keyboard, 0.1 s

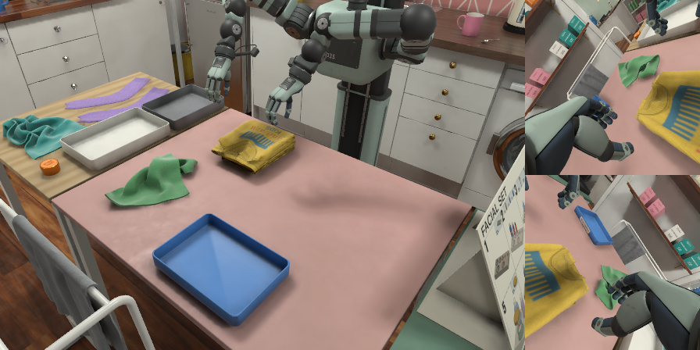R -127 549 1166, -2 100 -4, -41 -4 -91, 44, tips 12 11 104, 18 68 105, 3 68 105, -11 68 102. L 48 547 1024, -4 100 -4, 81 6 59, 44, tips 13 -11 105, 17 -67 105, 3 -68 105, -10 -68 102. Base. Camera 1534, 0 59 81, 100 0 0

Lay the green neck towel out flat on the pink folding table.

R> d1 x1 B 2 0 0.0
